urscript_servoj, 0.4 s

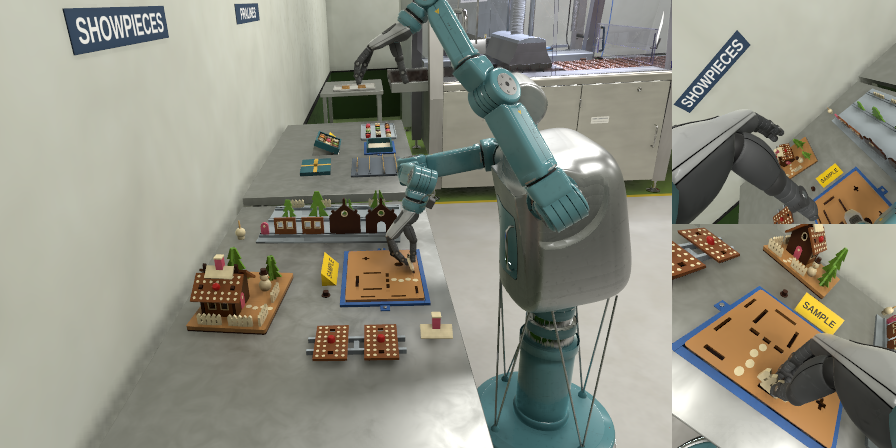R joints 93 5 -78 103 62 -96 97, 436 86 47, -31 17 -94, 95 2 -31, 1, tips 15 38 125, 20 55 125, 4 55 126. L joints 159 -19 -49 8 56 -109 26, 496 9 525, 6 0 -100, -100 0 -6, 96, tips 15 12 123, 21 -106 124, 4 -106 125. Torso joints 203. Base. Camera 531 1386 711, 7 -92 -39, -100 -5 -6
servoj([1.6150, 0.0853, -1.3655, 1.8042, 1.0850, -1.6720, 1.6934]) # right
rq_move(251) # right
set_thumb([0.015, 0.038, 0.125]) # right
set_index([0.020, 0.055, 0.125]) # right
set_middle([0.004, 0.055, 0.126]) # right
servoj([2.7773, -0.3323, -0.8541, 0.1338, 0.9784, -1.9069, 0.4583]) # left
rq_move(0) # left
set_thumb([0.015, 0.012, 0.123]) # left
set_index([0.021, -0.106, 0.124]) # left
set_middle([0.004, -0.106, 0.125]) # left
set_torso([0.203])
set_base([0.000, 0.000, 0.0000])

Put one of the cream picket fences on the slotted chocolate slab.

servoj([1.6568, 0.0586, -1.4467, 1.8771, 0.9855, -1.7009, 1.7747]) # right
rq_move(255) # right
set_thumb([0.016, 0.049, 0.121]) # right
set_index([0.020, 0.047, 0.123]) # right
set_middle([0.005, 0.051, 0.124]) # right
servoj([2.7721, -0.3252, -0.8536, 0.1512, 0.9789, -1.9126, 0.4655]) # left
